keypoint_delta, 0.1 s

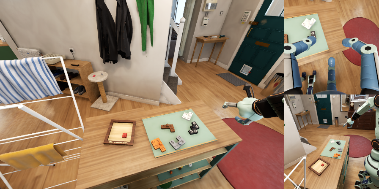R 458 406 382, 19 76 62, 89 13 -44, 63, tips 0 -47 147, 31 18 147, -31 18 147. Base. Camera 1532, 0 62 78, 100 0 0

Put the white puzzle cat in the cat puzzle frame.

R493507529516520470482510487t500512500i493496500m507496500
